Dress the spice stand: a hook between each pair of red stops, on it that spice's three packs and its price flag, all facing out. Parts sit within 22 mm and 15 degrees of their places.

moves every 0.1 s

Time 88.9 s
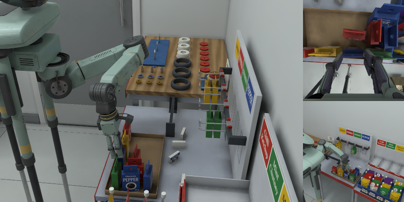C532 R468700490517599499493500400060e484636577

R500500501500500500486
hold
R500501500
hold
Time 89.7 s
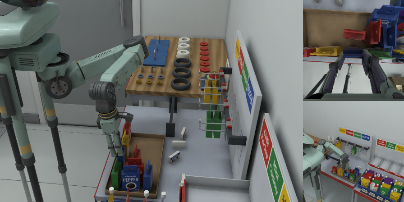C532 R467699490517599499492500400049e484636577

R501460500
R500452500500500500500
R502448499
R507450498
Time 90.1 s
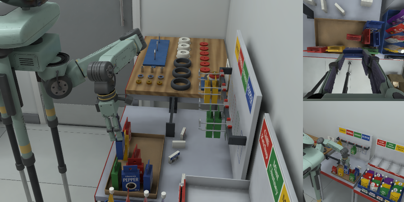C532 R468678490517599498492500400049e481628578

R521457496
R535467493500501500500e500496495
R548482490500502500500e505505492
R555493488
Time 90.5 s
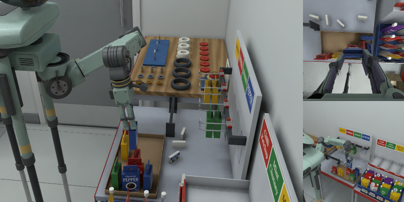C532 R481666487516599498491500400049e481626576

R557499489500501499500
R558499488500501499500
R558499488500502499500
R559500488
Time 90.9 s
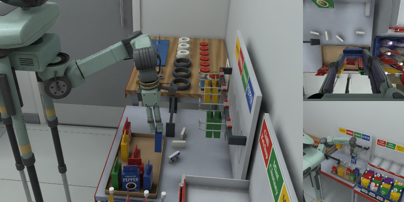C532 R504666483515599499489500401049e483628570

R558500489499502498500
R556500489
R550500490500501499500
R540500492500501499500
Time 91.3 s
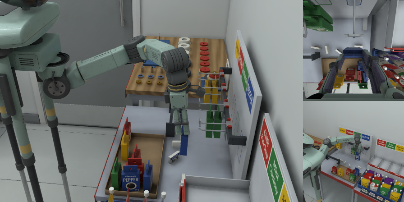C532 R528665478515599498487500401049e486630561

R523501496
R510501499
hold
hold
hold
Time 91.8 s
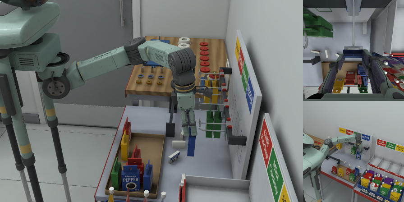C532 R532666477516599498487500401049e486630558

R506499499501500500500
R512500499501500501500
R514500499501500501500
R513501499
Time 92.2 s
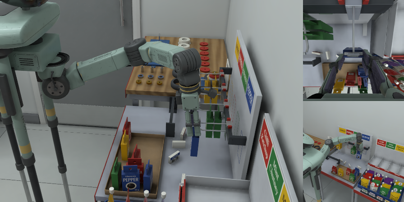C532 R536666477515599499487501401049e487630554

R513503498
R514505498
R518504498
R522501497
